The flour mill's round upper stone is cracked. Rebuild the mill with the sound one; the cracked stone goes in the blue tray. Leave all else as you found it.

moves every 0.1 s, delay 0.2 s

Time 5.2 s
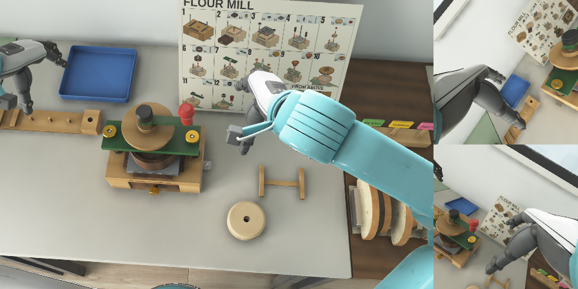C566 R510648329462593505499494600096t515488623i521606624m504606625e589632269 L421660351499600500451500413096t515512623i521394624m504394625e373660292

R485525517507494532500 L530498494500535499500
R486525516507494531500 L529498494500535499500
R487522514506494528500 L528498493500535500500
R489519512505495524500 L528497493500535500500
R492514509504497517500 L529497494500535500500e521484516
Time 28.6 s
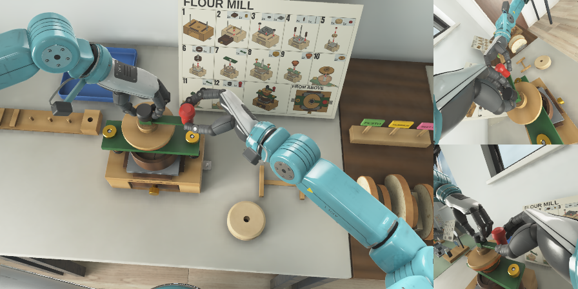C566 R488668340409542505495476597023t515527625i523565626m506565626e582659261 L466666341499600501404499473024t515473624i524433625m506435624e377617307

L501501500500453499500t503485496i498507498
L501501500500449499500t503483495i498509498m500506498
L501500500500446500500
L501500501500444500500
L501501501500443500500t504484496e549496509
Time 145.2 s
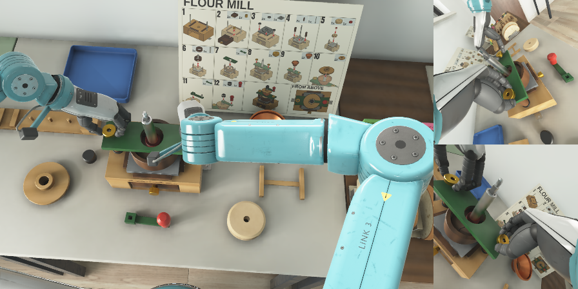C566 R488688339500600500472500596022t516528624i524564625m506566625e563619295 L443689342499600500404499473022t516471624i524433625m506434625e363620299

R501501501500469500500t499522493i499490497m500489496e506482495 L500501502500469500500
R502501501499470500500t500526491i498488496m500487495 L500501503500470500500i498513496
R501501502499470500500t499526491i498488496 L500501503501471500500t502477492i498512497
R501501503500470500500t499522493i498490497 L500500503501470501500t502479493i498511497m499508497
R501501503501470501500t499521493m499488495e504517499 L500500503501470501500t502480494i498510498m499507498
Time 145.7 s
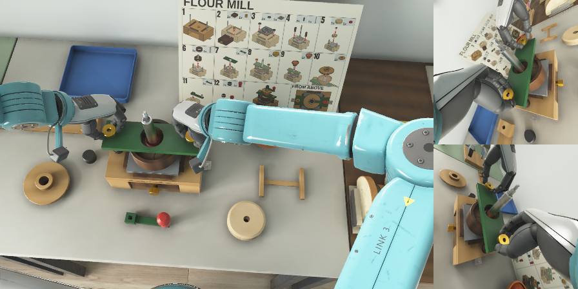C566 R488688339501600500426501567021t516529624i524564625m507566625e565611293 L443689342500600499432499426021t515470624i525434625m507435624e363616299

R501501503500470501500t498520494i499492498m499490497e505535499 L500500504501469500500t502482494i498509497
R501500503500470500500t498517495i499494498m500492497e501540500 L500500504501469500500t502484496i498508498m500505499e517504510
R501501503500465500500t497514496i499496499m500493498e491538504 L499501504500465501500t502486496i498506498m500504499e524503513
R501501503500456500500t497511497m500494498 L499501504500456501500t502487497i499505499m500503499e534505516
R501501503500448500500t497510497i499497499m500495498 L499501503501448501500t502489497i499504499m500501499e542510517
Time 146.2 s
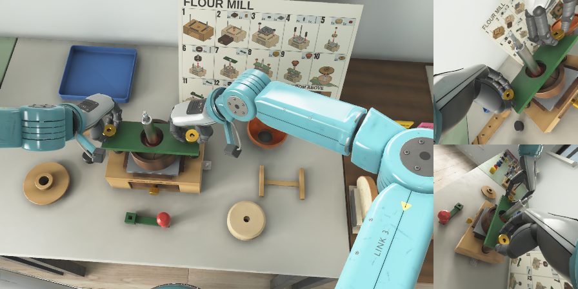C566 R488688339501600500402501520021t516528624i524563625m506565625e565626294 L443688342500600499480499402022t515472624i524435625m506435625e370620304

R500501503500444500500i499496499m500493498 L499501503501444501500i499503499
R499501503500445501500t497512497i499495499m500492497 L499501503501445501500m500501500e546512512
R499501502500450500500t498516496i499492498m500490497 L499501503500450501500t502485496i499504499m500502500e542498509
R498500502500460500500t499510498i499495499m500494498 L499500502500460501500t502490498i500502500e535487506
R498500502500476500500t500502500i500499500m500499500 L498500502501476501500t501499500i500501500m500501500e522487503
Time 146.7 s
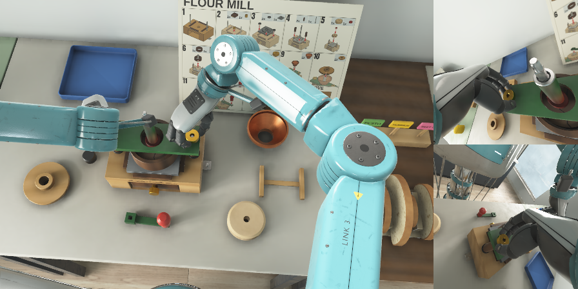C566 R489688339500600500425500434022t515528624i524564625m507566625e542631303 L444688342501600499566499425023t514473624i524435625m506435625e392623311

R498501502500496500500t500499500i500502500m500501500 L498501502501495501500t501501500i500499500m500500499e508485501
R499501501501519499500t500499500i500502500m500502500 L499501502500518501500t501502500i500498500m500498499
R499501501501537499500t499498500i500503500m500503500e544500490 L499500502500537501500t501501500i500497500m500497500
R500500501500549500500t499498500i499502500m500503500 L499500501500550500500t501502500i500497500m500496500
R500500500500556501500t499493500i499508500m500507500e556494480 L499500500500556500500t500506500i500492500m500492501
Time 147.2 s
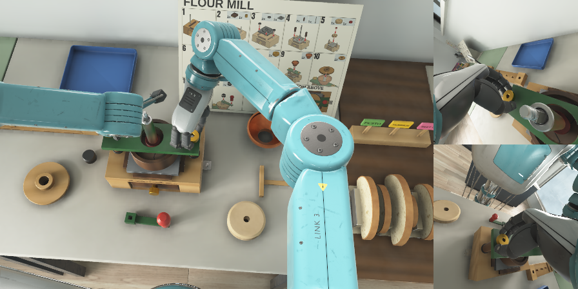C566 R488688340501600501432501427026t516526624i525567625m507568625e544630302 L443689343500600499573500432027t514476625i524434625m506434624e393616311

R499499500501558501500i499509500 L498500500500558500500t500506499
R500499500501554501500i500507500e540478481 L499500500500554500500i500494500
R500499500501545502500t500497500i500502500 L500500499500545500500t500501500
R500499500500537502500 L500500500500538499500
R500500500500533501500i500499500e505474496 L500500500500534499500e480493490
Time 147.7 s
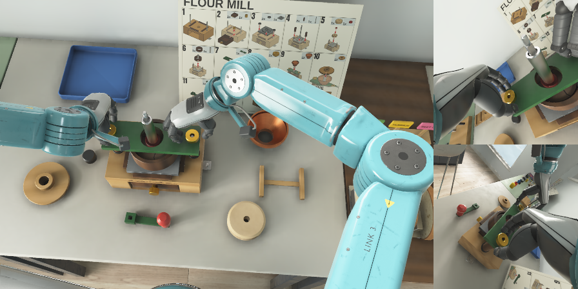C566 R488689340502600500401502513041t515519624i524576625m507575625e566623294 L443689343499600500487500401042t515483624i524426625m506425625e372612304

R499500499500532501500e498471500 L499500500499532500500
R499499499500531501500 L499500500499531500500
R500500499500530501500 L499500500500530499500
R500500500500530500500 L500500500500530499500
R500500501500528500500 L500500501500528500500
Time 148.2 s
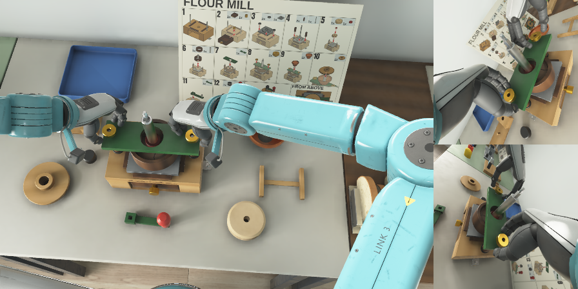C566 R488689339501600500425501566042t515518624i524576625m507575626e566613293 L443689343499600499433499426042t515482624i524425625m506425625e366607300

R499500501501526500500 L501499502500525500500e500505501
R500500501501525500500 L501500501500524500500e492527500
R500499500500525500500 L500501499500525500500e489538499
R499499500500528500500e484503509 L499500500500529500500e494540500
R500501500500537500500 L499500500500538500500e506543504
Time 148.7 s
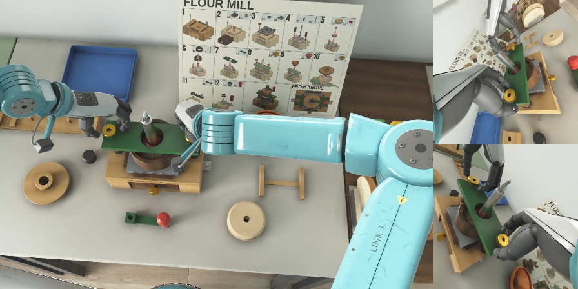C566 R488688340500600500464500593042t515518624i524575625m507575626e563618295 L443688343499600500407499464042t515482624i524425625m506425625e365613300

R500501500500546500500 L500500500500546500500
R500500501500553500500e459511517 L500501500500553500500
R500500500500555500500t500503500i500497500m500497500 L501500500500555500500t500496500i500502500m500502500
R500500499500551500500t500509500i500491500m500491500e457512512 L501500500500552500500t500491500i500508500m500508500
R499501499500543499500t500505499i500498499m499497499 L501500500500544500500t500494500i500510500m500510500
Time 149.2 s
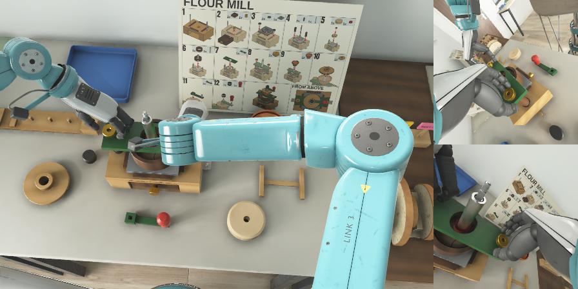C566 R488688340500600500540500592042t515518624i524575625m507575626e546623302 L443688343500600500408500540042t515482624i524425625m506425625e377628307

R499501499500527499500t502519495i499491498m499491497 L500500500500527501500t500495500i500504500m500505500
Rt500503500i500496500m500496500 Lt500496500i500499500m501500500
R500500500t500496501i500498501 Lt501490498i499505499m500504499
Rt500503500m500499500 Lt502476491i498513496m500512495
Rt502523493i499491497m499492496 Lt504467485i498519494m499518492
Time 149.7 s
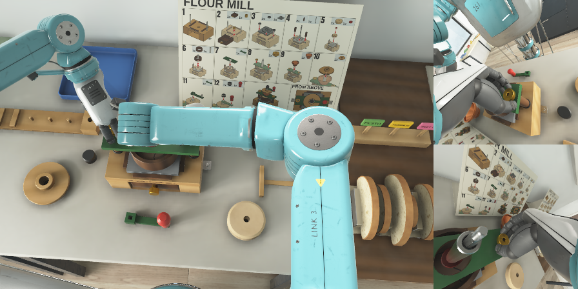C566 R488688339500600500580500560025t515527624i524567625m506567625e536626304 L443688343500600499440501580027t515473625i524431625m506432625e390629310

R500500501500491500500t502526491i499489496m499490495 L500500501500491500500t503474490i498515496m499514494
R501500501500474500500t501516495i499495498m500494498 L500500501500475500500t503477492
R501500501500459500500t501515496i499494499m500493498e533486493 L500500500501459500500t502480493i497514497m500513496e456497488
R501500501500449500500t501516496m500492498 L500500501501449500500i498513496m500512496
R501500501500446500500t501517495i499493498e545486485 L499500501500446500500t501482494i498512497m500510497
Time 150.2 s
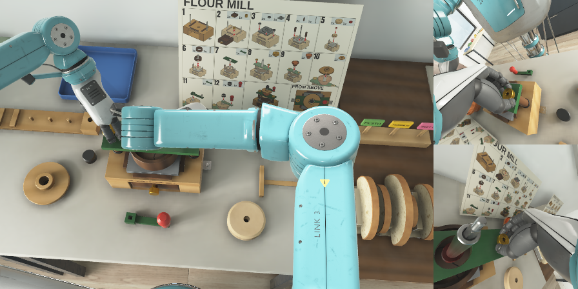C566 R488689339500600500563500577022t516529624i524565624m506566624e543623303 L443689343499600499423500564021t516470623i524433625m505434625e380629308

R501500501500448500500t501518495i499493498 L500500502500448500500t500484495i498510497m500509497e462484482
R500500501500452500500t501520494i499492498m500492497 L500500502501452500500t499486496i498509498m500508498e474475487
R500500501500459500500t500519494i499493498 L500500502501459499500t499488497m501506498
R500500502500464501500t500518495 L499500502500465499500i499508498
R500500502499467500500t500517495 L499500502500467499500t499488497i499507498m500505498e498476498
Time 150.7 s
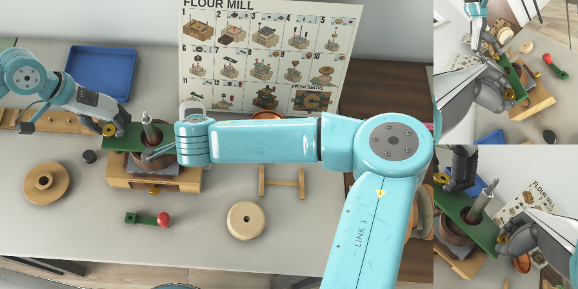C566 R488688339501600500480500598021t516529624i524565625m506565624e562618296 L443688342498600500402498480022t516471624i524433625m506435625e363620300

R500500501499468500500e508484494 L499501501500469500500t499489497i499506498m500504498
R500500501500470500500t500517495m500493498 L500501501500470500500t499490497i499505499
R500500500500471501500e500483498 L500500502501471500500t499489497m500504499
R500500501500472501500 L499500502501471500500t500485495i498507498m499506498
R500500502500472500500t500516495e501504500 L499500502501471500500t501483495
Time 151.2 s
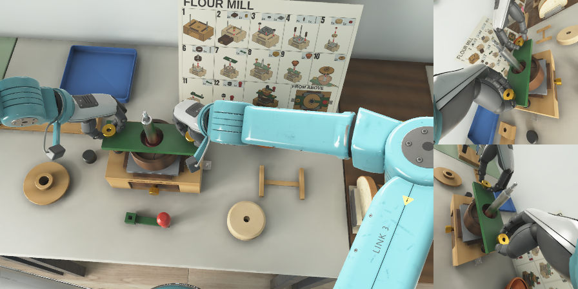C566 R488688339501600500430501572022t515528624i523565625m506565625e566611293 L443688342499600499428499431023t515472624i524434625m507435625e363614299

R500501502500471500500e504524500 L500500502501470500500t501481495i498509498m499508498
R500500501500470500500e504537500 L500500502501470500500i499509498
R500500501500469500500e499540501 L500500502500470500500
R500501501500462500500e488538506 L500501502500463500500t501483495i499507498m500505498
R500501501500453500500 L500501502500454501500t501487497i499505499m500503499
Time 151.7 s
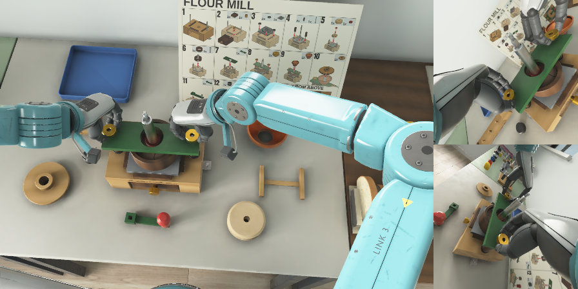C566 R488688339501600500404500527022t515528624i524565625m506565625e566622294 L443688342500600500473500404022t515473624i524435625m506436625e369619303

R500501501499447500500 L500500502500447501500t501491498i499503499m501501499e544509517
R499500501499444499500 L500500502500444501500t501493498i500502499
R499500501500446499500 L500501502500447501500t501493499e545510511
R499500500500452500500 L500501501500452501500i500501500e541499508
R499500500500466499500 L500500501500466501500t502487497i499502500e530491505
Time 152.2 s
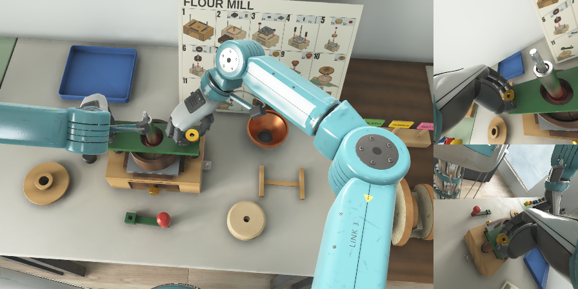C566 R488688340500600501417500444022t515529624i524565625m506565625e546631302 L443688343500600499556499417024t514475625i524436625m507436625e389624311

R499500500499484499500 L500500501500484501500t504481495i499504499m499504499
Lt504482495
R499500500500499499500 Lt504486497
Lt503487497m500504499
Li500504499
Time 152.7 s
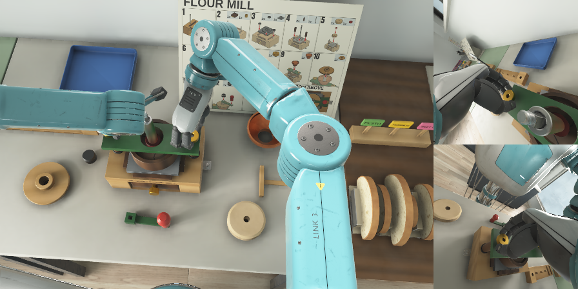C566 R488688340499600500445500416022t515529624i524565625m506565625e535630304 L443688342500600500584500446023t514473624i524435625m506436625e397622312

R500499500t500514496i499494498m500494497 Lt502487497i500503499m500503499e500495500
Rt500513497i499495499 L499499502t502488497
R499498501t500512497 L499498502e501490500
R499497501 L499497501e501488500
Rm501495498
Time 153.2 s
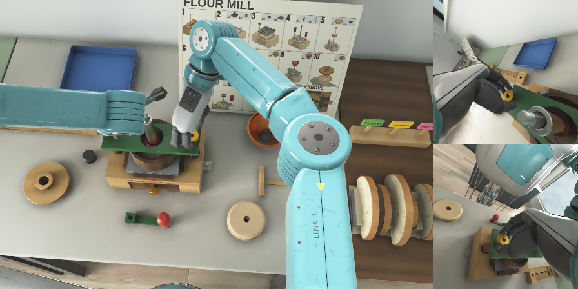C566 R488688339500600500446500416022t515528624i524565625m506565625e535630304 L443688343500600500584500445023t514474624i524436625m506436625e397620312

Rt500512497 Lt503485497
Rt500511497 Lt503485496
R500500500
Lt502487497
hold
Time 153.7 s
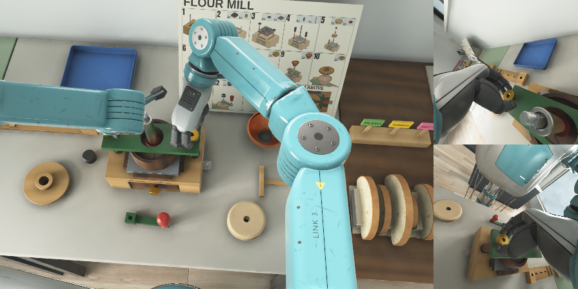C566 R488687340500600500446500416022t515528624i524566625m507566625e535630304 L443687342500600500584500446023t515473624i524435625m506436625e398618312

R500497500 L499497502i499504499m500504498
R500493500 L499492502t502485496
R500489501 L499488501
R500488500 L499486501e498486499
R500490500 L500490500e500487499
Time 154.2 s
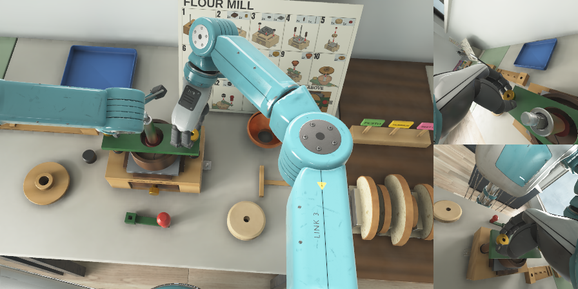C566 R488685340500600500446500416022t514528624i524566625m507566625e536629304 L443685343500600500584500446022t516472624i524435625m506435625e397616312

L501494499i499507498m500506498
Rt502511497
hold
hold
L500500500
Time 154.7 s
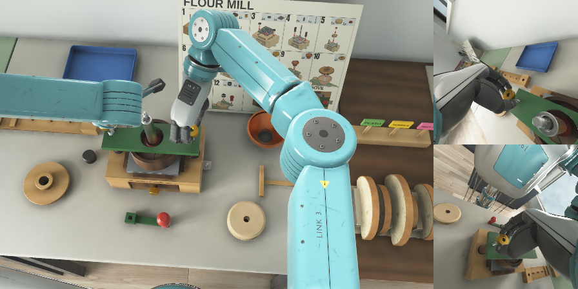C566 R488682340500600500446500416022t515528624i524566625m507566625e536627304 L443682343500600500584500445022t516471624i524434625m506434625e397613312

Lt500487497
hold
hold
R501499497500504500500 L497500496500503500500
R504499494500509500500 L493501491500507500500
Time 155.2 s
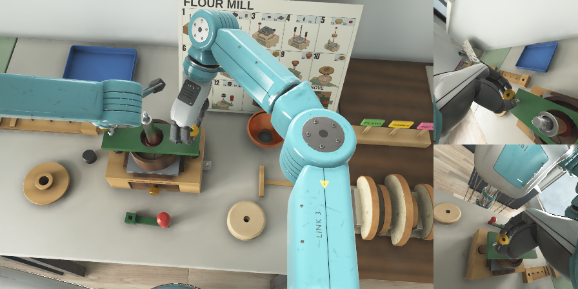C566 R488682340500600500446500416022t515528624i524566625m507566625e536627304 L443682343500600500584500445022t516471624i524434625m506434625e397613312

R507500489500516500500 L487503485501513500500
R510500485501522500500 L482507481501519499500
R512500481501527500500e553499481 L479516479501526499500
R513500478501531501500e555496475 L479527478501530499500
R514500477500534501500e553497470 L482539480501532499500
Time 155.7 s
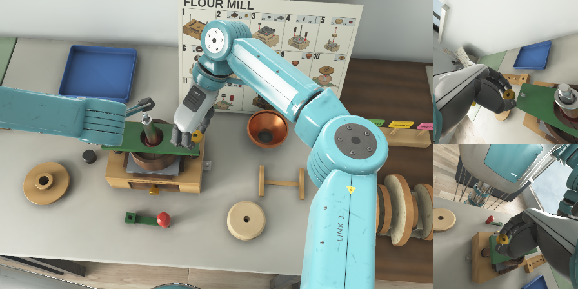C566 R492682335501600502426502433022t515528624i524566625m507566625e555628299 L437684336500600501569500428022t515471624i524434625m506434625e384613309

R515499477500535501500e549495467 L485547483501533499500
R514501478500534501500e542495467 L486550485501533499500
R512503480501534501500e536493467 L488549487501532499500e464535480
R510507483501534501500e529493471 L490546489501526499500e466543476
R507512487500534501500 L491543492501519499500e475540478
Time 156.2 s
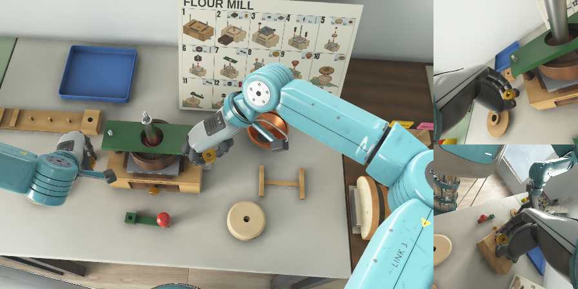C566 R499683324501600503401502487022t515528624i524566625m507566625e579625283 L429706327503600502517502402022t515471624i524434625m506434625e367624302

R505517492500534501500 L495535497501511500500e487532484
R503522495500534501500 L498528500e495526489
R501525497501534501500 L499521501
R500526499501534501500 L499515501
R499526501501535501500 L500507501
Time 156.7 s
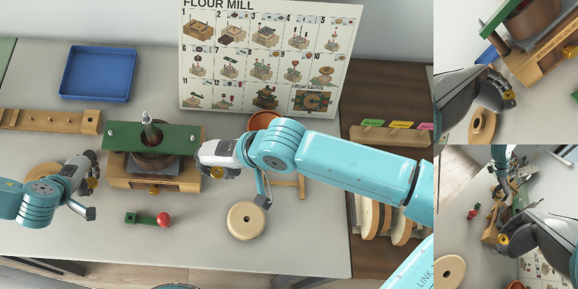C566 R502691318502600503412500547022t515528624i524566625m507566625e586626275 L426725324503600502493502400022t515471624i524434625m506435625e361640294

R499526501501535500500
R500526501502535500500
R500527502502535500500
R500527502501535500500
R500528501501534500500
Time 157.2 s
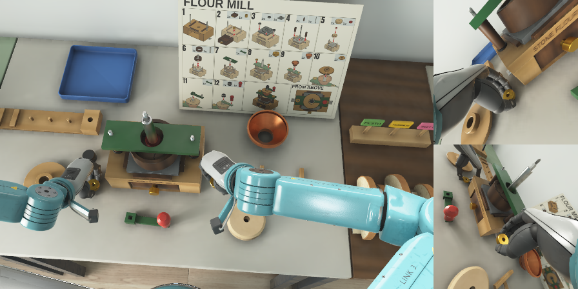C566 R502705318503600503455498589022t515528624i524566625m507566625e580644276 L426728324504600502493503400022t515471624i524434625m506434625e361641294

R500530500501529500500
R501532500501523499500e478527503
R501530501501514499500e484519502
R500526500
R500520500
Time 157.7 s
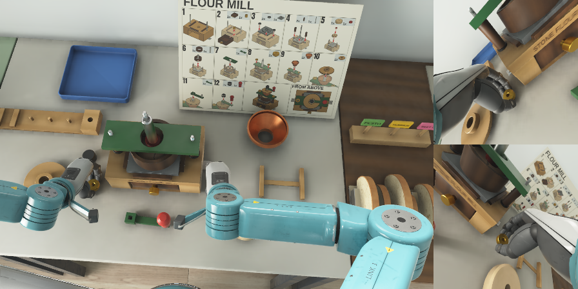C566 R502720318503600503504497600022t515528624i524566625m507566625e569659278 L426728324504600502493503400022t515471624i524434625m506434625e361641294

R500514500t501508498i499496499m499496499 L500502500t500491497i499505499m501504499
R500507500t500503500i500499500m500499500 Lt500497500i500502500m500502500
Rt500499500i500501500m500501500 L499501500t500501500i500499500m500499500
Rt500499500i500501500m501501500 Lt500501500i500499500
Rt500498500i500502500m500502500 Lt500502500i500498500m500498500
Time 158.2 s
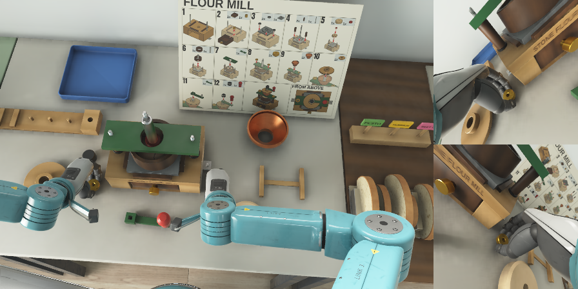C566 R502727319504600504506496600023t515528624i524566625m507567625e568661277 L426727324504600503494503400023t515472624i525434625m506434626e361641294

Rt500497500i500502500m500502500 Lt500503500i500498500m500498500
Rt500492500i500506500m500506500 Lt500507500i500494500m500494500
Rt500487501i500509500m500509500 Lt500513500i499490500m500490500
R501501500t500486500m500507500 Lt500514500i499492500m500492500
Rt500487500i500504500 Lt500513500
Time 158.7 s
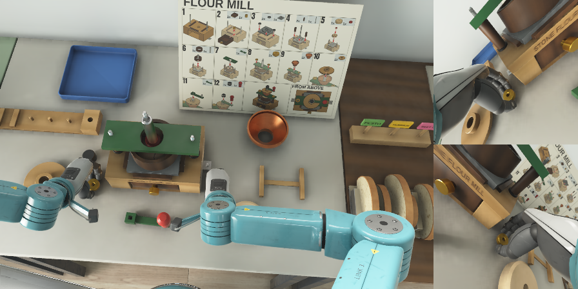C566 R502728319504600503506496600032t515525624i524571625m507572625e568661277 L426728324504600502494503400031t515475624i525429625m506429625e361641294

Rt500490500
hold
hold
Rt501498501 Lt500501500
Rt501499501
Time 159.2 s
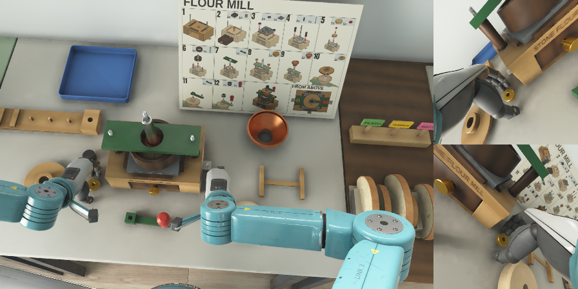C566 R502727319504600503506497600051t515511624i524577625m507577625e568661277 L426728324504600502494502400051t515488624i524423625m506423626e361641294

Rt501501501 Lt500499500
Lt500498500
Rt501502500 Lt500497500
R500499500t501502500 L500497500
R500493500t501503500 L500491501t500496500
R500482501500500500500t500495500i500508500m500507500 L501482501t500504500i500493500m501493500
R500471501500500501500t500489500i500513500m500513500 L501472501500500499500t500511500i500487500m501487500e493483500
R499462502500500502500t499484500i500517500m500517500e507482507 L502462502500500498500t500517500i500483500m500483500e491477500
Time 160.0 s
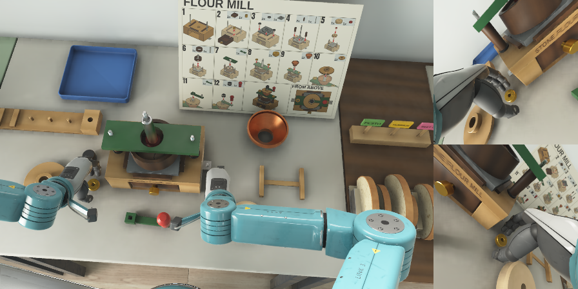C566 R502724319504600503506497600050t516514625i524578626m507578625e569660277 L426724324504600502494503400049t515485624i524421625m506421626e360639294

R497455504500500504500t500486500i500515500m499515500e508479508 L504455504500500497500t500515500i500485500m500485500e490473498
R497451505499500505500e508478507 L505452505499500496500t500510500e489472496
R497450506499500506500e508479506 L505451505499500496500e489472495
R496450507500500506500e507478507 L505450505499500496500e491472495
R495451508500500506500 L507450506498500496500e492473495
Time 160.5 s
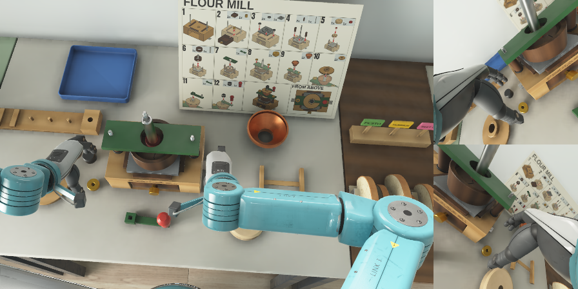C566 R500701321496600502506498600087t515496625i524599626m506598625e573650280 L428701326509600502494503400088t515505624i524401625m506402626e354626292

R490458515499500507500 L513458513498500495500e501477501
R482471526499500507500 L524471522499500495500e514485512
R477485534500499506500 L530484528499500496500e523491519
R477494534500500506500 L530494528499500496500e525496519
R481499528500500505500 L525499523
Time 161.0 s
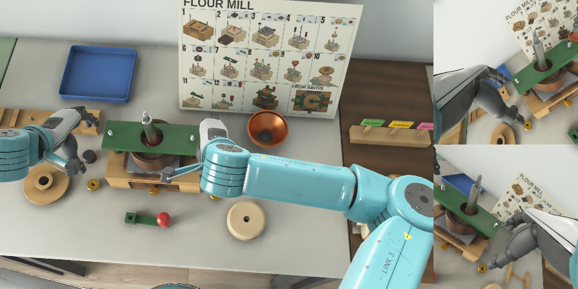C566 R493682331485599501506499600088t515495625i524599626m506598625e570642287 L437682334517599500494501400088t515505624i524401625m507402626e358616295

R486500519 L518500516500500498500
R492500511501500502500 L510501509
R497500505 L504500504
hold
hold
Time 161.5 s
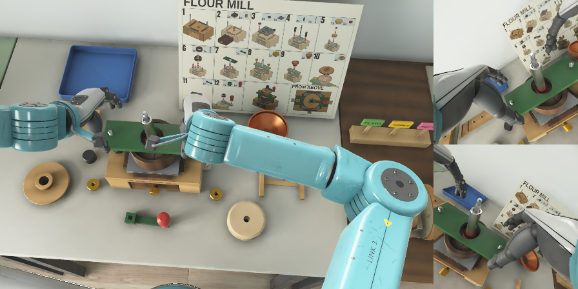C566 R486682340479598501506500600088t515496625i524599626m506598625e564643291 L446682342520598499494500400088t515505624i524401625m507402626e365616301

hold
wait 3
R500506500 L500507500
R501513500 L500513500500500499500
R501520500 L500520500
R501523500t500501500i500498500m500497500 L499523500t500497500i500503500m500502500
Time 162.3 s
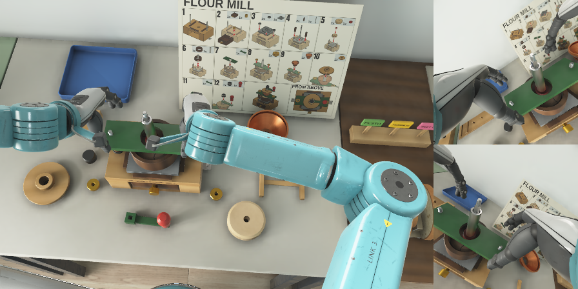C566 R486684340479598502506500600088t515496625i524599626m506598625e564644290 L446684342520598499494500400088t515505624i524401625m507402626e365618301

R500521499t500503500i500496500m500495500 L500521500t500495500i500505500m500504500
R500516500i500496500 L500515500t500495500
R500508500500500500500t500503500i500496500m500495500 L500508499t500495500i500504500m500504500
Ri500496500m500495500 Lt500495500i500504500m500504500
Rt500502500i500496500m500495500 L500500500t500495500i500505500m500504500
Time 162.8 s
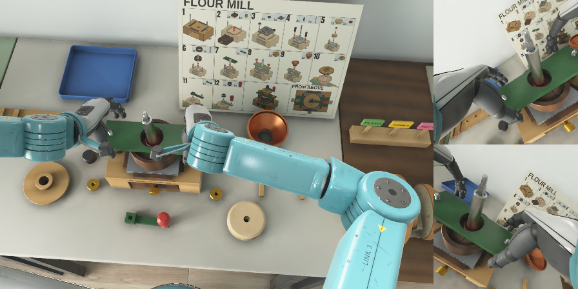C566 R486693340479598502506500600081t516498625i524595626m506594625e564649288 L446693342521598499494500400079t515500624i524406625m506405626e366623301

Rt500502500i500496500m501495500 Lt500495500i500504500m500505500
Ri500496500m501495500 Lt500495500i500505500m500505500
Rt500502500i500496500m500495500 Lt500495500i500505500m500505500
Ri500496500m499500500 Lt500501500i500505500m500505500
Rt499502500i500496500m500501500 Lt500499500i501500500m500500499
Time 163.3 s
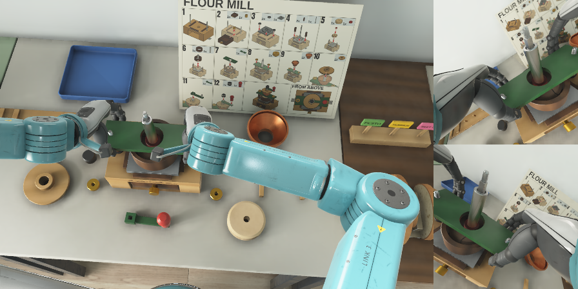C566 R486693340479598501506500600071t516501625i524588626m507587625e564649288 L446694342521598499494500400066t515494624i524413625m506412626e366623301

Ri500496500 Lt500488500i500504500m500504499
Rt500501499i500501500 Lt501475498i499509500m500509498
Rt500502500 Lt502468496i498514499m500514498
Li499515499
Rt500504500 Lt502470495i499516498m499516497
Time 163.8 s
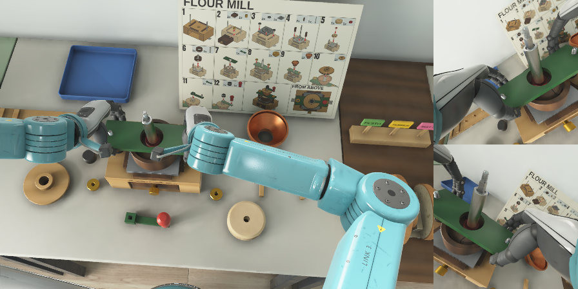C566 R486693340479598501506500600067t515504625i524587626m507587625e564649288 L446694342521598499494500400062t515491625i524414625m507414625e366623301

Rt500503500i500501500 Li499516499
Rt500499500
Rt500508500i500495500m500494499
Rt501519499i499489500m500489499
Rt502529496i499485499m499485497
hold
Rt502529496i499485499m499484497
Rm500484497
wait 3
R500495500 L500495500e501494501
R500489500 L500489500
R500481500 L500481500
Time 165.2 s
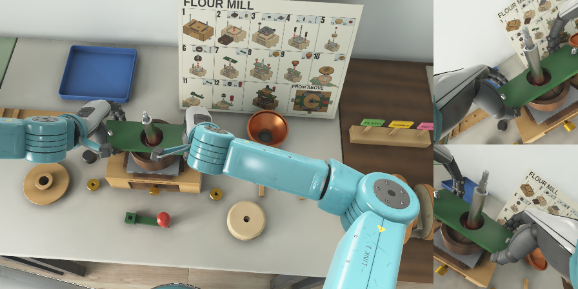C566 R486693340479598501506500600062t515508625i524585626m507585625e564648288 L446693342521598499494500400062t515491625i524414625m506414625e366623301

R500475500e501485506 L500475500
R500469500 L500469500
R500466500 L500466500
R500465500 L500465500e498479497
R500465500 L500465500e497477496
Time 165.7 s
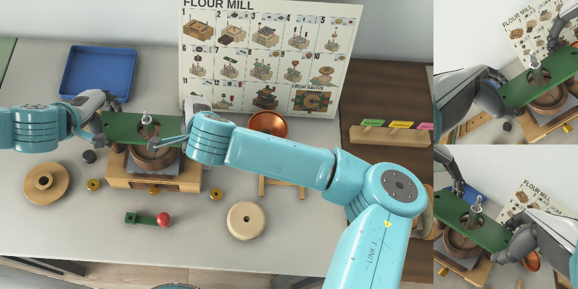C566 R486680340479598502506500600062t515508625i524585626m507585625e564642291 L446680342521598499494500400062t515491625i524414625m506414625e364615300

R500465500 L500466500
R499466500 L500467500
R499475499 L499474499
R500481500 L500480500
R500490501 L500490500
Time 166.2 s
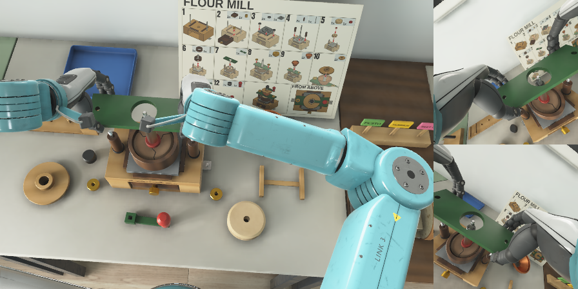C566 R486663340479598502506500600062t515508625i524585626m507585625e563633294 L446663342521598499494500400062t515491625i524414625m506414625e363606298

L500496500
R500499500 L500499500
hold
hold
R507497499 L507497499
R516495497 L515495497
